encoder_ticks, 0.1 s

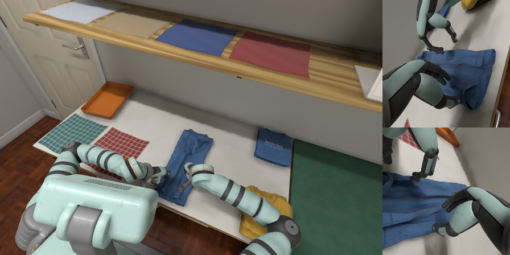R joints 83 54 -59 122 83 -84 71, 493 -40 876, 1 0 -100, 76 65 1, 36, tips 13 15 104, 18 64 105, 4 64 105. L joints 73 52 -52 137 83 -105 95, 431 62 868, 0 0 -100, -86 51 0, 37, tips 13 -15 105, 18 -64 105, 3 -64 105. Torso joints 146. Base. Camera 103 -170 1641, 64 22 -74, 38 -92 5
2988,2657,1374,3435,2988,1098,2854,36,13,15,104,18,64,105,4,64,105,2878,2644,1455,3611,2991,849,3133,37,13,-15,105,18,-64,105,3,-64,105,146,0,0,2048

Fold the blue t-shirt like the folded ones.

3001,2660,1342,3510,2966,1020,3039,36,13,15,104,18,64,105,4,64,105,2887,2637,1437,3615,2988,821,3191,37,13,-15,104,18,-64,105,3,-64,105,146,0,0,2048
